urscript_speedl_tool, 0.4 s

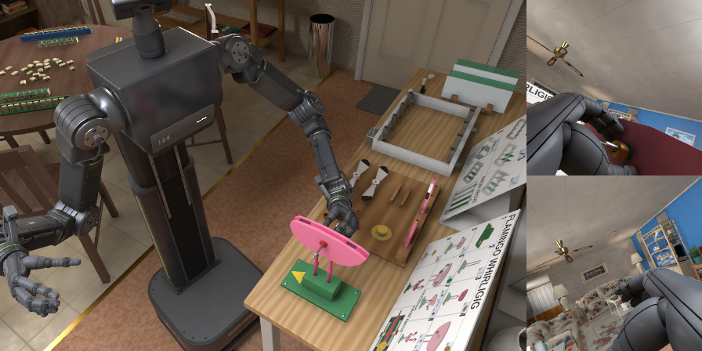R -375 597 365, 97 24 -1, 8 -35 -93, 81, tips 13 -10 103, 18 89 104, 3 90 105, -11 90 102, -24 88 86. L 131 762 575, -58 3 -81, -67 54 50, 36, tips 12 -15 104, 20 -63 105, 5 -64 106, -8 -34 55, -18 -33 49. Base. Camera 981, -3 70 71, 100 4 0

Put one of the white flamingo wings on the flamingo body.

speedl(in_tool([-0.001, 0.000, -0.001, 0.00, 0.00, 0.00]), a=5) # right
rq_move(0) # right
set_thumb([0.000, 0.000, 0.000]) # right
set_index([0.000, 0.000, 0.000]) # right
set_middle([0.000, 0.000, 0.000]) # right
set_ring([0.000, 0.000, 0.000]) # right
set_little([0.000, 0.000, 0.000]) # right
speedl(in_tool([-0.002, 0.003, -0.091, -0.02, -0.07, -0.01]), a=5) # left
rq_move(143) # left
set_thumb([0.000, 0.000, 0.000]) # left
set_index([0.000, 0.000, 0.000]) # left
set_middle([0.000, 0.000, 0.000]) # left
set_ring([0.000, 0.000, 0.000]) # left
set_little([0.000, 0.000, 0.000]) # left
set_base([0.000, 0.000, 0.000])
